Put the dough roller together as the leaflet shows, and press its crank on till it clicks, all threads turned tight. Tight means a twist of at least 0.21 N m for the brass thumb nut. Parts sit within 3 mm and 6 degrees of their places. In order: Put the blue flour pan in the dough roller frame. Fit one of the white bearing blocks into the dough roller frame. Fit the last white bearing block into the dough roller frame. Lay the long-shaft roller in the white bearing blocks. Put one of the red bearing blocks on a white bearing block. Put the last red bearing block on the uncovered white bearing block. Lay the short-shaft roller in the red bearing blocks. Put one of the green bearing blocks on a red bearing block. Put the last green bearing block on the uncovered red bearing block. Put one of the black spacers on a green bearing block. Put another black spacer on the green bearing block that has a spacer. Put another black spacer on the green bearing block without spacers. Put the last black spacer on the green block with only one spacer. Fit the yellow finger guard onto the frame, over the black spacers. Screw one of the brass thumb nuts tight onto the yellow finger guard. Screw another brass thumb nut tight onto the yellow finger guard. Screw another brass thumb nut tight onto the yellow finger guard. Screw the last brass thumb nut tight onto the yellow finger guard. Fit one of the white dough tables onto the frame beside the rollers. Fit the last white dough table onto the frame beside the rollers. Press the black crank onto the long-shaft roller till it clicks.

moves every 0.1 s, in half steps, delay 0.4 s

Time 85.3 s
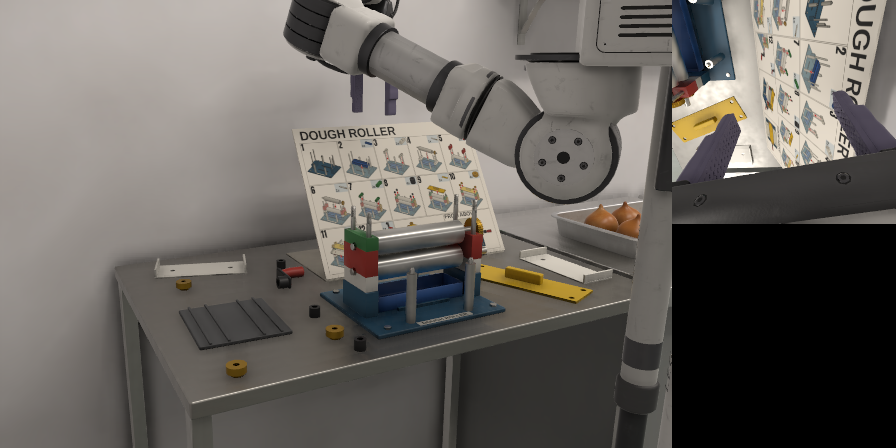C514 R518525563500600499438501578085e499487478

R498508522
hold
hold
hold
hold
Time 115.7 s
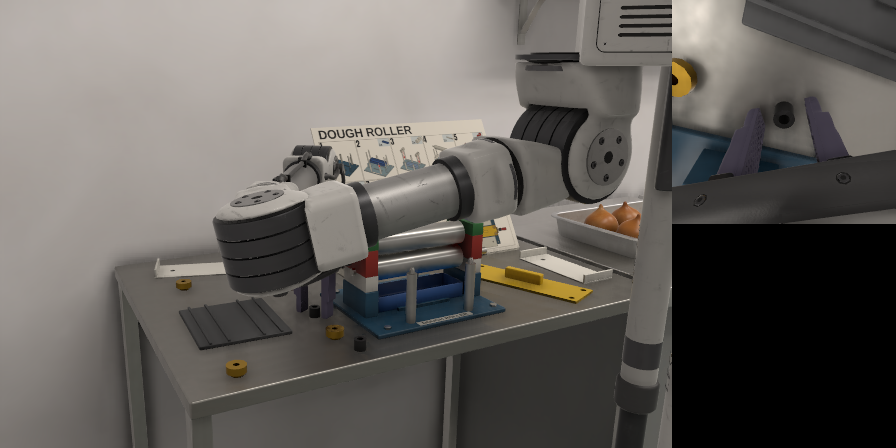C514 R492599489500600500416500554038e485542399

hold
hold
hold
hold
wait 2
R498486501
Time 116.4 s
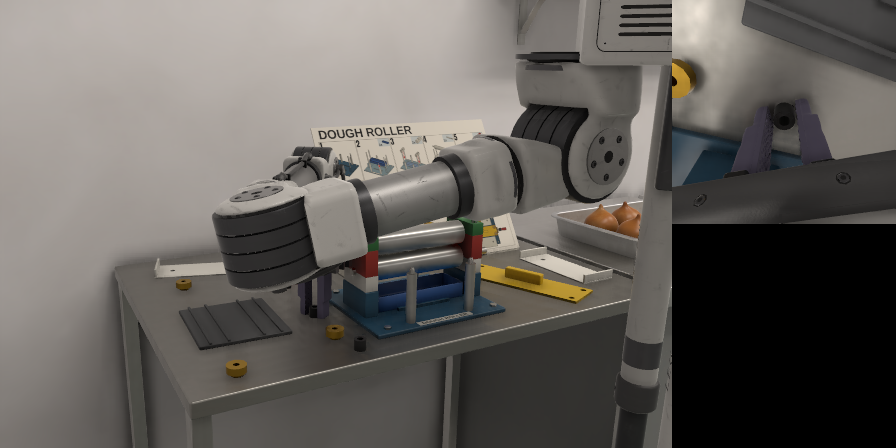C514 R492599489500600500416500554017e485541399

R496462501
R492432496500496500500
R491404488500490500500
R504390475500480500500e501446480
R522388460500470500500e508412465
R541394451499456498500e519400453
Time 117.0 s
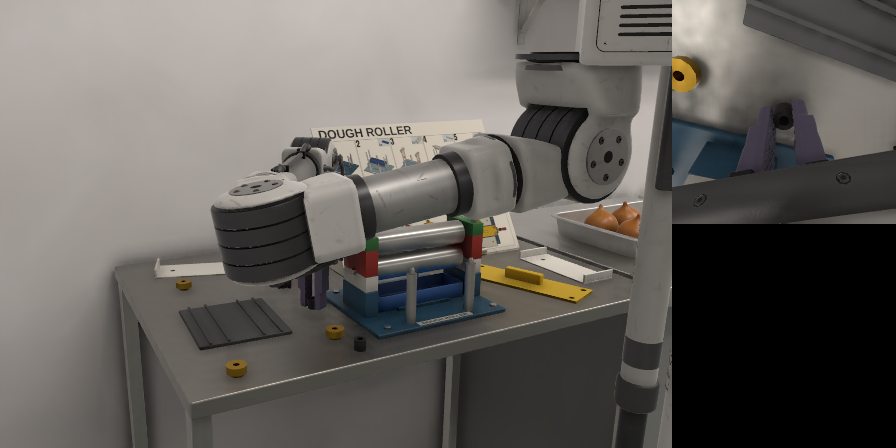C514 R492593489500600500416500554017e484540400

R562400447499442498500e525414452
R571412461499430498500e521428471
R573428484499420498500e513428495
R564448511499420498500e503426520
R547470536499430498500
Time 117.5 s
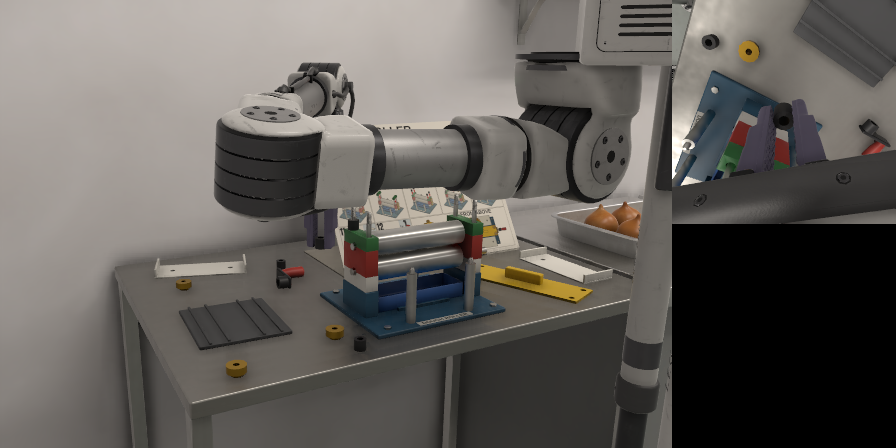C514 R497566480500600500404500529017e486522393

R527488545499448498500
R513500540499466498500
R505504526502480499500
hold
R501502502
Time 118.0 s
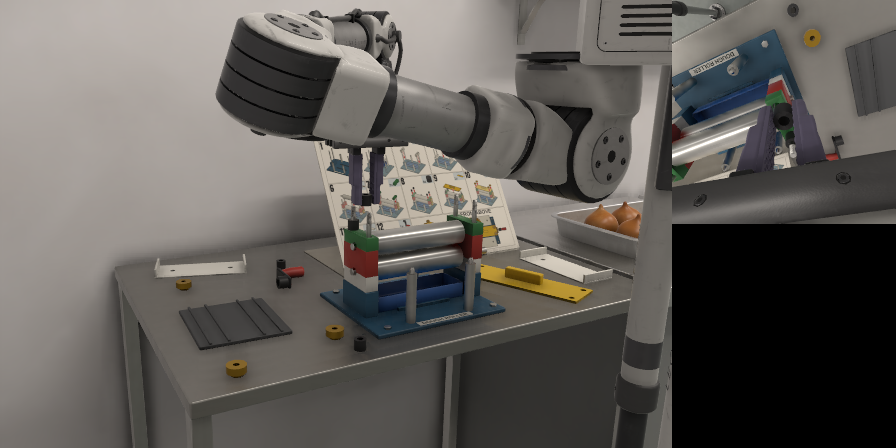C514 R512551481500600499406499465017e489503394

hold
hold
R500508500
R500518500
R500522500
R498520501
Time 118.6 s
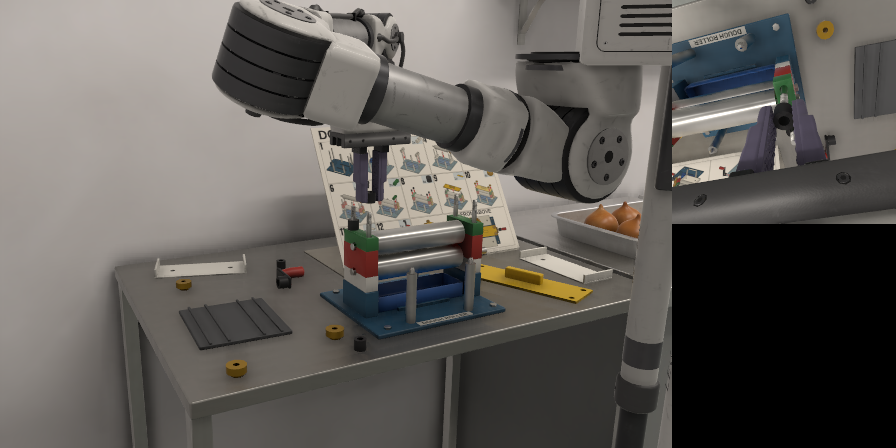C514 R513552485500600500411500454017e487499400

R498520501
R500522500
R500524500e500502500
R500524500e500502500
R500514500
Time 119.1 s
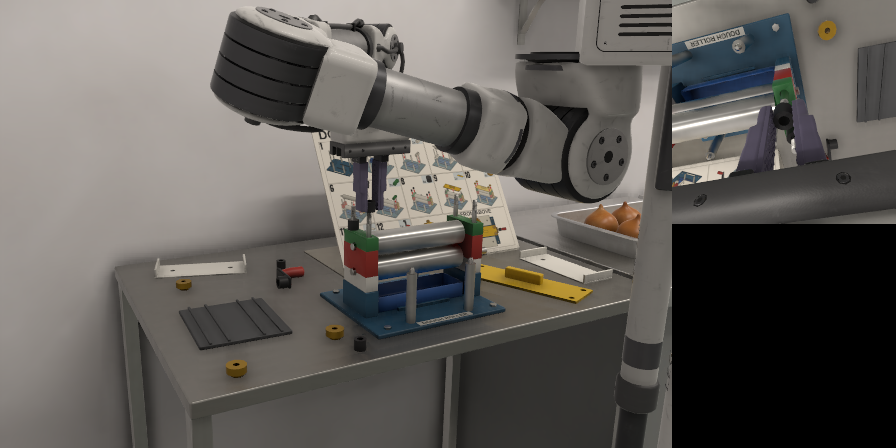C514 R513556485500600500411500454017e486501400

hold
hold
R502504499
R502502499
R502504499
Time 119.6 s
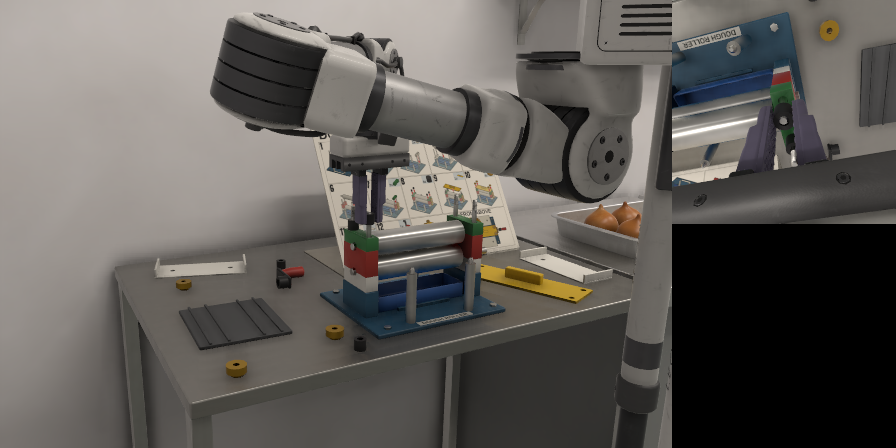C514 R513560486500600500411500454017e486502400

R502506499
R499506498
hold
R500500500
hold
R500502500
